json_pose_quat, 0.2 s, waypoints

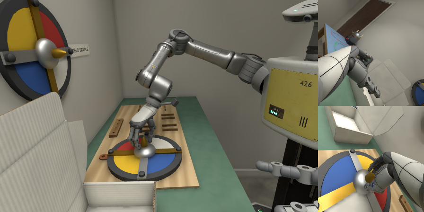R 639 -168 77, 0 -3 -100, 94 35 -1, 41, tips 14 22 134, 26 80 136, 7 79 135, -11 43 71. L 538 297 250, 81 -59 2, -58 -81 -9, 104, tips 9 10 133, 25 -112 135, 6 -113 135, -11 -113 131. Base. Camera 747 447 452, -26 -90 -34, -96 29 -4
{"right": {"position": [0.639, -0.168, 0.077], "rotation": [0.007, 0.569, 0.822, -0.011], "gripper": 0.041, "thumb": [0.014, 0.022, 0.134], "index": [0.026, 0.080, 0.136], "middle": [0.007, 0.079, 0.135], "ring": [-0.011, 0.043, 0.071]}, "left": {"position": [0.538, 0.297, 0.250], "rotation": [0.190, 0.654, -0.246, 0.690], "gripper": 0.104, "thumb": [0.009, 0.010, 0.133], "index": [0.025, -0.112, 0.135], "middle": [0.006, -0.113, 0.135], "ring": [-0.011, -0.113, 0.131]}, "base": [0.000, 0.000, 0.000]}

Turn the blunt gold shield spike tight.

{"right": {"position": [0.641, -0.169, 0.078], "rotation": [0.001, 0.525, 0.851, -0.005], "gripper": 0.030, "thumb": [0.015, 0.028, 0.134], "index": [0.026, 0.071, 0.136], "middle": [0.007, 0.072, 0.135]}}
